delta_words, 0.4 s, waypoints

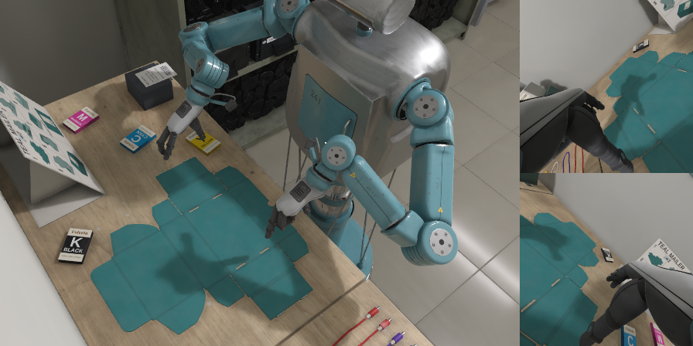R -151 1020 921, 0 100 0, -79 0 -61, 96, tips 15 -12 123, 21 106 124, 4 99 125. L 118 995 667, 0 100 0, 79 0 61, 72, tips 15 12 123, 15 -106 124, 6 -43 74. Base. Camera 1169, 4 77 63, 100 -5 0

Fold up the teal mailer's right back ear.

R close 24t500500500i495500500m502444450 L close 1t500500500i500500500m500500500 B500500500
